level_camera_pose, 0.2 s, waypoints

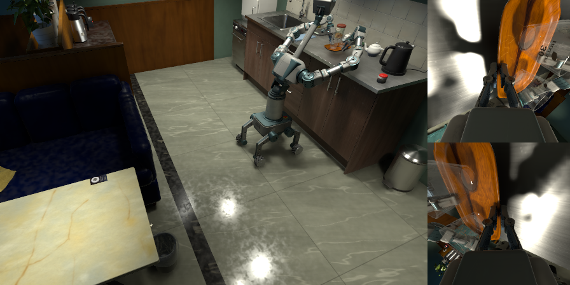R 1153 930 2405, -20 87 45, 33 49 -81, 6. L 1097 930 2545, 19 86 -47, 34 -51 -79, 6. Base. Camera 1207, 0 64 77, 100 0 0
R788732851480587545533549419006 L774732886519586453534449421006 B500500500

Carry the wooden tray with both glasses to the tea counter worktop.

R788732852481587545533549419000 L774732885519586453532450420000 B511498473
